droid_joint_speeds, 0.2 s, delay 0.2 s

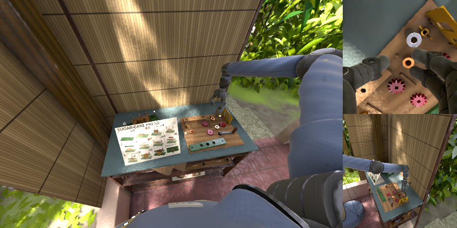R joints 98 53 -124 75 -64 11 -104, 824 -607 149, 0 0 -100, -80 -60 0, 32, tips 0 -28 176, 15 27 178, -15 27 178. Torso joints 872. Base. Head -13 46. Camera 136 -27 869, 68 -15 -72, -22 -98 0

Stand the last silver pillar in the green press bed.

[-0.03, 0.01, -0.01, -0.08, 0.02, 0.03, -0.08, 0.79, 0.000, 0.000, 0.000, 0.000, 0.000, 0.000, 0.000, 0.000, 0.000, 0.000, 0.000, 0.000, 0.00, 0.00, 0.00]
